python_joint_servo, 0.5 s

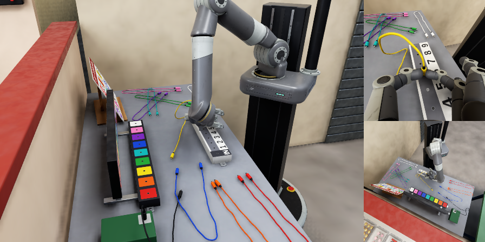R joints 34 49 22 119 -77 91 -114, 288 -216 873, -72 -39 -57, -46 89 -2, 4, tips 0 -15 159, 30 93 177, 0 12 161, -30 93 177. Torso joints 779. Base. Camera 1370 367 1535, -74 -47 -48, -53 85 -1
arm.servo_j([0.589, 0.860, 0.377, 2.085, -1.336, 1.583, -1.996])
arm.gripper.move(0.004)
arm.move_thumb(0.000, -0.015, 0.159)
arm.move_index(0.030, 0.093, 0.177)
arm.move_middle(0.000, 0.012, 0.161)
arm.move_ring(-0.030, 0.093, 0.177)
torso.move(0.779)
base.move(0.000, 0.000, 0.000)

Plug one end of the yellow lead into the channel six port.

arm.servo_j([0.569, 0.896, 0.362, 2.085, -1.362, 1.563, -1.967])
arm.gripper.move(0.000)
arm.move_thumb(0.000, -0.005, 0.152)
arm.move_index(0.030, 0.095, 0.177)
arm.move_middle(0.000, -0.003, 0.152)
arm.move_ring(-0.030, 0.094, 0.177)
